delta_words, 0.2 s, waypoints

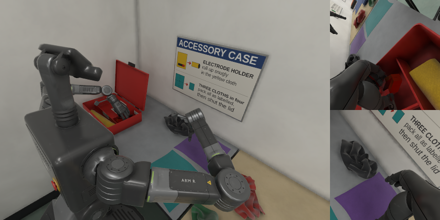R 186 588 679, 4 100 9, 37 -9 92, 96, tips 15 -12 123, 21 104 125, 4 107 125, -12 107 122, -27 101 104. L -269 699 926, 13 97 22, -76 -4 64, 26, tips 17 -29 124, 21 -70 125, 4 -69 125, -12 -62 121, -27 -67 110. Base. Camera 1559, 3 55 83, 100 -5 0

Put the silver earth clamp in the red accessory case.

R right 0t500500500i500502499m500500500r500500500l499503498 L left 3 down 1 away 3 tipnear 2 cw 1 tipright 1 close 15t501476492i500516496m500508497r500500500l500500500 B500500500
